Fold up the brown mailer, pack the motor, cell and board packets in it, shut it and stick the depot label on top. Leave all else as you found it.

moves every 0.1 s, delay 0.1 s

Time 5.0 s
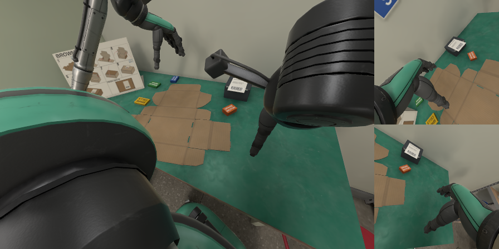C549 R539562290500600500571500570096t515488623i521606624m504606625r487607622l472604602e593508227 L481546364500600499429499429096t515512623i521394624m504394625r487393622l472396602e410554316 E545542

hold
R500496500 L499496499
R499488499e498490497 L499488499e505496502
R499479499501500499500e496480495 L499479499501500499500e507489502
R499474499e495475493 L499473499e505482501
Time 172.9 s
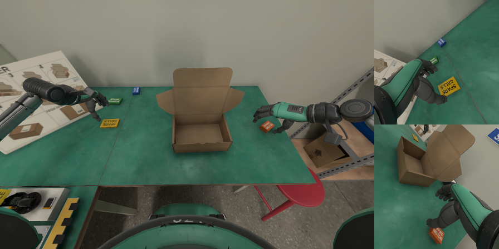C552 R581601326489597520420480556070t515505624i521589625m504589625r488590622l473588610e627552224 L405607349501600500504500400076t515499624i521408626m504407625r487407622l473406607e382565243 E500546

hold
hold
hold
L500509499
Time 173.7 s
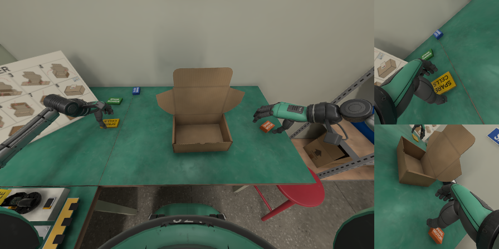C552 R581601326489597520420480556070t515505624i521589625m504589625r488590622l473588610e627552224 L405620349500600500505500400076t515499624i521408626m504407625r487407622l473406607e384570242 E500546

L500510500
L500506500
hold
hold
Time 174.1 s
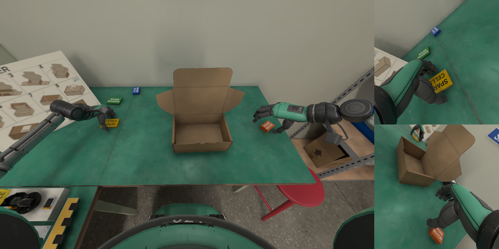C552 R581601326489597520420480556070t515505624i521589625m504589625r488590622l473588610e627552224 L405625349500600500505500400076t515499624i521408626m504407625r487407622l473406607e385572242 E500546

hold
Lt500495500i500504500m500505500r500504500l500504502
hold
Lt500495500i500504500m500505500r500504500
Lt500495500i500504500m500505500r500504500l500506501
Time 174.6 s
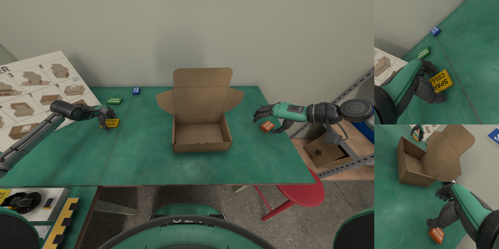C552 R581601326489597520420480556070t515505624i521589625m504589625r488590622l473588610e627552224 L405625349500600500505500400068t515495624i521411626m504412625r487411622l473409609e385572242 E500546

Li500504500m500505500r500504500
Lt500496500i500504500m500505500r500505500l500505500
Lt500496500i500504500m500505500r500505500l500504500
Lt500496500i500504500m500505500r500505500l499504500
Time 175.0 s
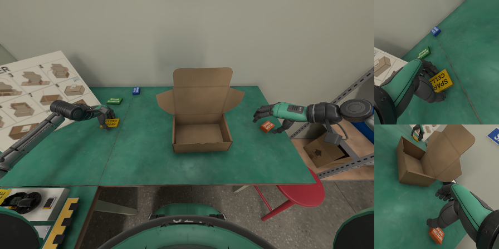C552 R581601326489597520420480556070t515505624i521589625m504589625r488590622l473588610e627552224 L405625349500600500505500400058t515490624i521416626m504417625r487416622l473416609e385572242 E500546

Lt500496500i500505500m500505500r500505500l499504500
Lt500496500i500505500m500505500r500505500l500504500
Lt500496500i500505500m500505500r500505500l500504500
Lt500501500i500505500m500500499r500505500l500504500
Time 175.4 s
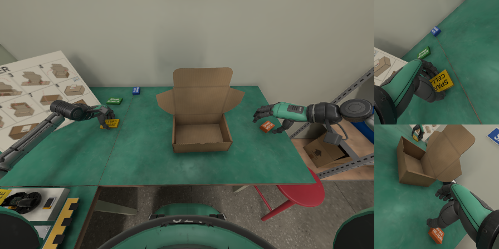C552 R581601326489597520420480556070t515505624i521589625m504589625r488590622l473588610e627552224 L405625349500600500505500400049t515487624i521422626m504422626r487422622l473421609e385572242 E500546

Lt500498500i500501500m500501500r500505500l500504500
Lt500493499i500502499m500502499l500503500
Lt501487498i500504499m500503499r500501499
Lt500486498i500505499m500503499r500502499
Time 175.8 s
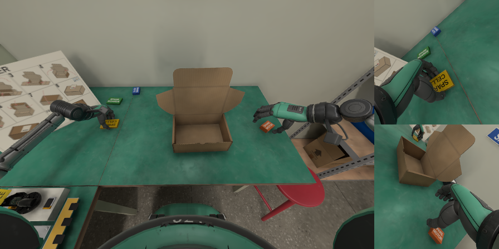C552 R581601326489597520420480556070t515505624i521589625m504589625r488590622l473588610e627552224 L405625349500600500505500400048t515487624i521423625m504423625r487426622l473426609e385572242 E500546

Li500506500m500504500l500501500
Lr500501500
Li500507499m500505499l500501500
hold
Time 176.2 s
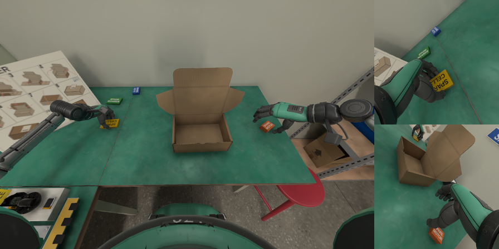C552 R581601326489597520420480556070t515505624i521589625m504589625r488590622l473588610e627552224 L405625349500600500505500400047t516485624i521423626m504423626r487425622l473427609e385572242 E500546

hold
hold
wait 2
L500486500
L501470500
